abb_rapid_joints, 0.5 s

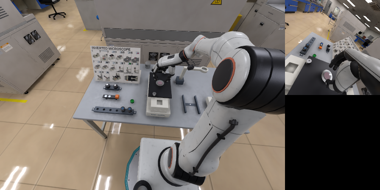R joints 10 10 106 22 82 -126, 551 76 918, -1 9 -100, 26 96 8, 48, tips 21 32 177, 34 101 178, 9 101 178, -14 57 94, -31 55 84. Torso joints 377. Base. Camera 15 163 1435, 59 5 -80, 9 -100 0
MoveAbsJ [9.6,9.7,105.9,22.1,81.7,-126.0], vmax, fine, tool0;
g_MoveTo 48.1;
Set_thumb [21.1,31.6,176.7];
Set_index [34.1,101.0,178.5];
Set_middle [9.2,101.1,178.3];
Set_ring [-13.7,57.2,94.0];
Set_little [-30.6,55.0,84.1];
Set_torso [376.9];
Set_base [0.0,0.0,0.0];

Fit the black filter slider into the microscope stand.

MoveAbsJ [9.5,9.2,104.7,20.9,83.3,-125.1], vmax, fine, tool0;
g_MoveTo 48.4;
Set_thumb [21.0,31.4,176.7];
Set_middle [9.2,101.1,178.2];
Set_ring [-13.8,57.4,93.2];
Set_little [-30.2,55.0,83.9];
Set_base [-0.1,0.0,0.0];
